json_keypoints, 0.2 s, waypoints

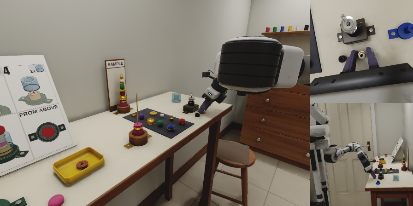R 617 -110 16, 46 -11 -88, -24 -97 0, 27. Camera 479 622 291, 44 -84 -32, -89 -46 0
{"arm": {"points": [561.6, -96.7, 122.3, 622.3, -87.4, 16.5, 610.9, -133.3, 16.5]}}

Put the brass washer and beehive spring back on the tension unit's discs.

{"arm": {"points": [561.5, -96.8, 130.7, 621.0, -92.9, 25.0, 612.3, -128.0, 24.9]}}
